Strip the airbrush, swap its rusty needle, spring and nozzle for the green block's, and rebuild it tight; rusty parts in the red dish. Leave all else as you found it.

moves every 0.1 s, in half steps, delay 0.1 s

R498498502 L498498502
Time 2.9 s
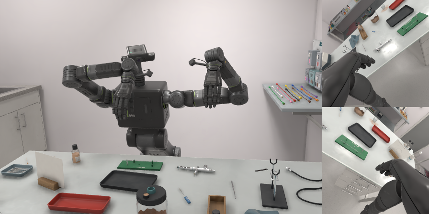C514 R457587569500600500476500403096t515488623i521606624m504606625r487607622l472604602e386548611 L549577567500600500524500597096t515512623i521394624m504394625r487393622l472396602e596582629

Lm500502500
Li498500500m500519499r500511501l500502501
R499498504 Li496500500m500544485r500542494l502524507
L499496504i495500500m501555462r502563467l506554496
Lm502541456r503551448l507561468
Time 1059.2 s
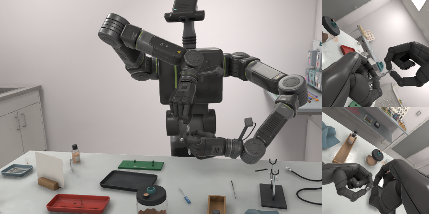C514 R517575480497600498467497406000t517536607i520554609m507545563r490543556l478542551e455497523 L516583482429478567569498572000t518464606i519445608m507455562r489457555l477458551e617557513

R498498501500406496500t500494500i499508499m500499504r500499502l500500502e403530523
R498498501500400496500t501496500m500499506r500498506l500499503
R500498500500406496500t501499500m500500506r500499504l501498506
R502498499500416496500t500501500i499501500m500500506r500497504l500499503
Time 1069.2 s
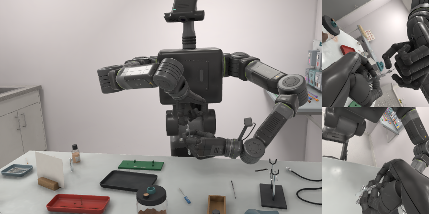C514 R519575481505599509555490583006t517532606i518562608m506544574r490540566l479539559e456538510 L516583483429479567569498572000t518464606i519445608m507455562r489457555l477458551e617557513

R498498505496438502500e568440496
R498498505497440499500e568420505
R497496503499442498500e577414512
R496496502499448498500e577426516
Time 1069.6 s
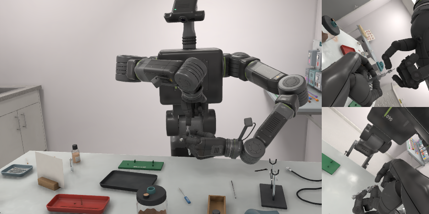C514 R519575482500599510510490599006t517532606i518562608m506544574r490540566l479539559e471527509 L516583483429479567569498572000t518464606i519445608m507455562r489457555l477458551e617557513

R496498502500468500500
hold
Lt502480488
hold
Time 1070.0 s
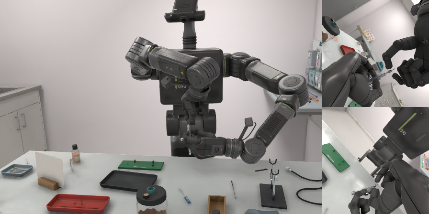C514 R519575482499599510486490598006t517532606i518562608m506544574r490540566l479539559e481518512 L517583483429478567569498572000t518464606i519445608m507455562r489457555l477458551e617557513

hold
hold
hold
R499498503497502499500t501502500i500498500
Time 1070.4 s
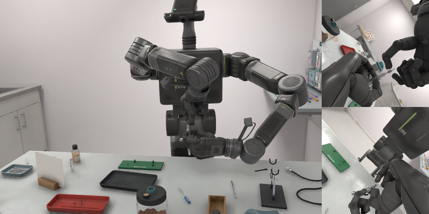C514 R519575482499599510486490598006t517532606i518562608m506544574r490540566l479539559e481518512 L516583483429479567569498572000t518464606i519445608m507455562r489457555l477458551e617557513

R497498503497504499500t500505500i500495500
R496498502497506499500
R496498502498510501500i500495500
R498498501498522501500i500495500e479512496
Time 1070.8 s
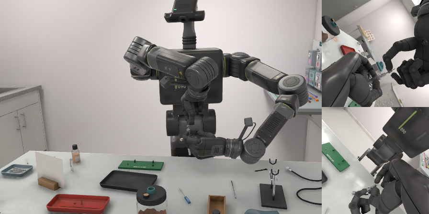C514 R519575482499600509488491599000t517536606i518558608m506544574r490540566l479539559e480517512 L516583483429479567569498572000t518464606i519445608m507455562r489457555l477458551e617557513

R499498503500534500500t500501500i500495500e464522492
R499498503500552500500t500502500i500495500e444528492
R496500502501564502500t500499499i500499499e429532497
R496500500501572502500t501501498i501498498m500500499r500500499l500500499e419532501
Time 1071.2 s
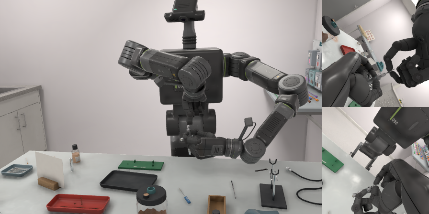C514 R519575481500600508512492599000t517537607i519554609m506543574r490540566l479539559e472520511 L517583483429479567569498572000t518464606i519445608m507455562r489457555l477458551e617557513

R496498500499572503500t501504497i501496497m500500497r500500497l500500497
R498498501498572501500e418516512
R498496501498572501500t501505498i501495498m500500497r500500497e416522518
R498498501500574500500m500500497r500500497l501501498
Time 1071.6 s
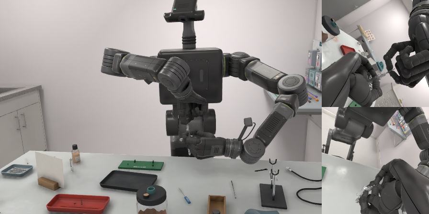C514 R519575481503600507559493580000t517537606i519553608m506544571r491540564l479539557e455525512 L516583483429479567569498572000t518464606i519445608m507455562r489457555l477458551e617557513

R498498501501572502500m500500497l501501498
R498496501501572502500m500500497r500500497l501501498
R498498501499574503500m500500497r500500497l500500498
R498498501498574501500
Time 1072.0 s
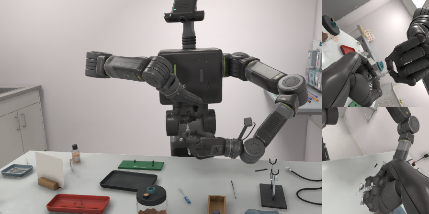C514 R519575480505600505592494539000t517537606i520553608m506544568r491540561l479540554e440526517 L516583483429479567569498572000t518464606i519445608m507455562r489457555l477458551e617557513

R498498501498572501500m500500497r499501497l500500498e456462535
R499498503500572500500
R499498503501572502500e484432533
R499498503501574502500i500495497m500501498r500501499l500501499
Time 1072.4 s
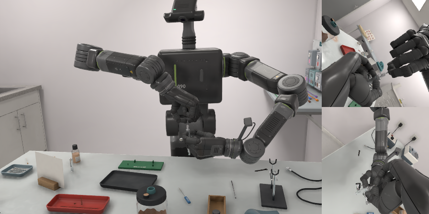C514 R518575480505600502599495488000t517537606i520553608m506544564r490540557l479540552e430518525 L516583483429479567569498572000t518464606i519445608m507455562r489457555l477458551e617557513

R501498502499572503500
R502498504499566503500e557384534
R502498504501560502500r500502499
R501498502500556500500e610380541
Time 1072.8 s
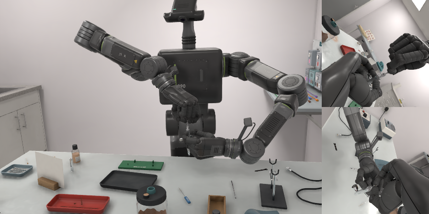C514 R518575480504600499581496442000t517537606i519553608m506545563r490541557l478541551e435498532 L516583483429479567569498572000t518464606i519445608m507455562r489457555l477458551e617557513

R499496503500550500500e614400541
R497498503501546502500e582440527
R497500503501546502500e536482506
R496498502499556503500e503510488
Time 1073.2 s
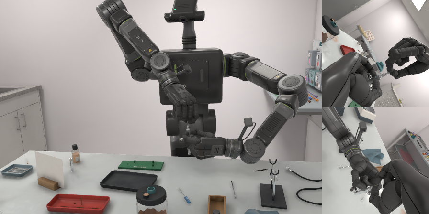C514 R518575480503600499556497417000t518537606i519553608m506545563r490543556l478541551e455478539 L516583483429478567569498572000t518464606i519445608m507455562r489457555l477458551e617557513

R496498502498566501500e495526474
R496498502498574501500e502530466
R499498503500574500500e513534461
R502498505501574502500e523538457
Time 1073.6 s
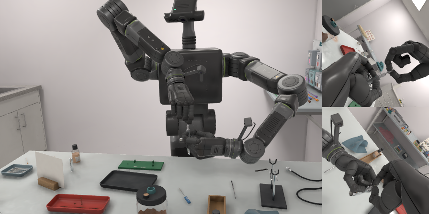C514 R517575480501600497515497401000t518537606i519553608m506545563r490543556l478541551e455482535 L516583483429479567569498572000t518464606i519445608m507455562r489457555l477458551e617557513

R500498504500570504500e528542455
R500498504500560504500e523544457
R500498504501548502500e517542464
R497498503500528500500
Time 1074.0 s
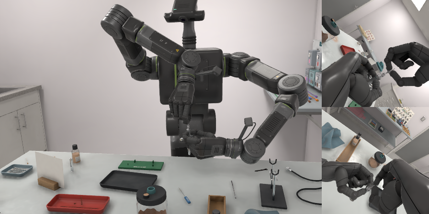C514 R517575481498600497466497406000t518537606i519553608m506545563r490543556l478541551e460490527 L516583483429479567569498572000t518464606i519445608m507455562r489457555l477458551e617557513

hold
hold
hold
hold
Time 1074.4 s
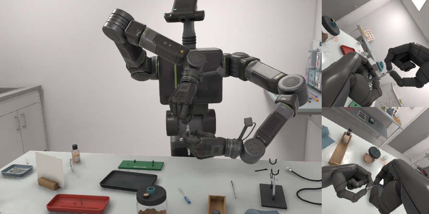C514 R517575481497600498455497411000t518537606i519553608m506545563r490543556l478541551e461493524 L516583483429479567569498572000t518464606i519445608m507455562r489457555l477458551e617557513

hold
hold
R500498500
R499498498
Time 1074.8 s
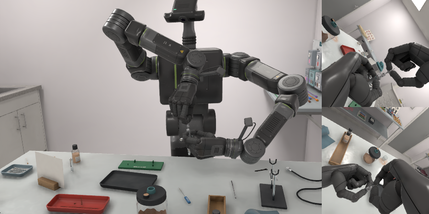C514 R517575481497600498455497411000t518537606i519553608m506545563r490543556l478541551e461493524 L516583483429479567569498572000t518464606i519445608m507455562r489457555l477458551e617557513

hold
hold
hold
R499498503501498502500t500502499i500497498e495510493
R501498502503494501500t500501500i500499500e487518490
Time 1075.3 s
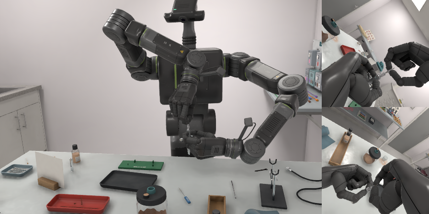C514 R517575480497600498455497411000t518537606i519553608m506545562r490543556l478541551e461493524 L516583483429478567569498572000t518464606i519445608m507455562r489457555l477458551e617557513

R501498502503482501500t500499500i500501500e472524491
R500498500500466500500t500498500i500502500
R498498501501444497500t500497500i499503500
R498498501500422496500t500497500i499503500
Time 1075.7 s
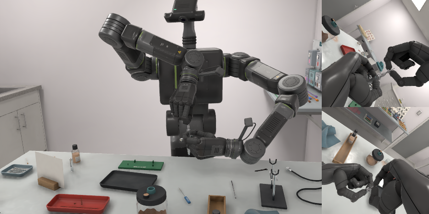C514 R518575480497600499467498406000t517535606i519554608m506545562r490543556l478541551e456497523 L516583483429478567569498572000t518464606i519445608m507455562r489457555l477458551e617557513

R498498501500408496500t500494500i499507500m500499504r500500503l500500502e405528522
R498498501500400496500t500496500m500498507r500499504l500499503
R500498500500406496500t500498500m500499509r500497505l501498504
R502498499500418496500t501502500r500498505l500499505
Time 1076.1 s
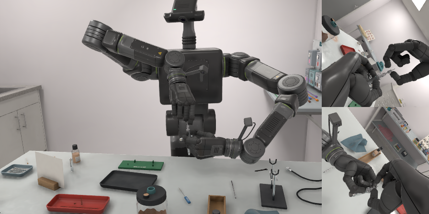C514 R518575480500600499528499404007t517530606i518560608m506543566r490542558l478541553e438502527 L516583483429479567569498572000t518464606i519445608m507455562r489457555l477458551e617557513

R503498501501426497500m500500502r500500504
R503498501501426497500t500502500m500500502r500501503l500500503
R503498501500428496500m500500502r500500502e473576488
R503498501500426496500r500500502e481606478
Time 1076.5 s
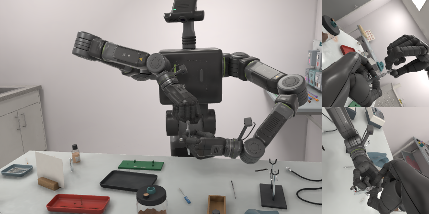C514 R518575480502600500575498434006t518531606i518562608m506543572r490541564l478540558e429511528 L516583483429479567569498572000t518464606i519445608m507455562r489457555l477458551e617557513

R503498501501418497500l500500501e500622470
R502500504501410497500m500501501r500499501e525610463
R502500505500402496500
R504498505500396496500
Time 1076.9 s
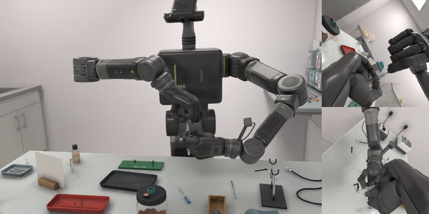C514 R518575479504600504599497485005t517532606i518562608m507543574r490541566l478539559e429533523 L516583483429479567569498572000t518464606i519445608m507455562r489457555l477458551e617557513

R506496504500392496500
R507498506500390496500e607502455
R505498507501392497500e613484463
R502496505499394498500e618482470
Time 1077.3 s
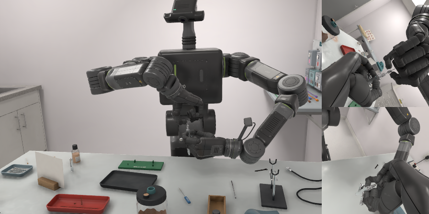C514 R519575480504600508583492556006t517532606i518562608m507544574r490540566l478539559e446540514 L516583483429479567569498572000t518464606i519445608m507455562r489457555l477458551e617557513

R500498504499410498500e604480478
R498498505500426500500e584472487
R498496505498440501500e570444495
R498498505497442499500e569422502
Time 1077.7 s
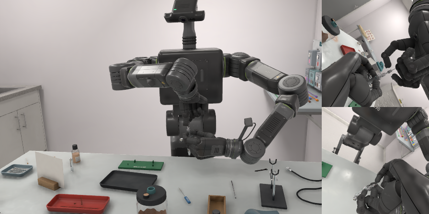C514 R519575481501599510532490594006t517532606i518562608m507544574r490540566l478539559e465535509 L516583483429479567569498572000t518464606i519445608m507455562r489457555l477458551e617557513

R497498503499444498500e574412515
R497498503499446498500e581422519
R496496502500466500500e555458515
R496496502500486500500
